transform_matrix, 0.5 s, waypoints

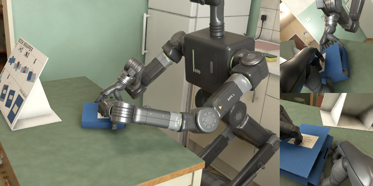R 528 -106 9, 17 30 -94, 88 -48 0, 34, tips 16 13 109, 15 81 110, 7 44 75, -10 40 66, -21 39 59. L 577 -2 31, -12 -50 -86, 19 84 -51, 33, tips 15 -14 109, 15 -82 111, 7 -43 75, -10 -40 66, -21 -39 60. Base. Camera 1144 1033 589, -52 -78 -35, -84 54 5
right matrix: 0.450 0.877 0.167 0.528 0.824 -0.480 0.302 -0.106 0.345 0.002 -0.939 0.009; gripper: 0.034; thumb: 0.016 0.013 0.109; index: 0.015 0.081 0.110; middle: 0.007 0.044 0.075; ring: -0.010 0.040 0.066; little: -0.021 0.039 0.059
left matrix: -0.975 0.188 -0.117 0.577 0.221 0.837 -0.501 -0.002 0.004 -0.514 -0.858 0.031; gripper: 0.033; thumb: 0.015 -0.014 0.109; index: 0.015 -0.082 0.111; middle: 0.007 -0.043 0.075; ring: -0.010 -0.040 0.066; little: -0.021 -0.039 0.060
base: 0.000 0.000 0.000

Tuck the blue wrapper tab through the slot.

right matrix: 0.452 0.876 0.166 0.530 0.823 -0.482 0.299 -0.104 0.342 0.002 -0.940 0.009; gripper: 0.035; thumb: 0.018 0.013 0.109; index: 0.015 0.080 0.110
left matrix: -0.975 0.189 -0.114 0.576 0.221 0.834 -0.505 -0.006 0.000 -0.518 -0.855 0.032; thumb: 0.015 -0.015 0.108; index: 0.015 -0.081 0.111; middle: 0.007 -0.043 0.074; little: -0.021 -0.039 0.059
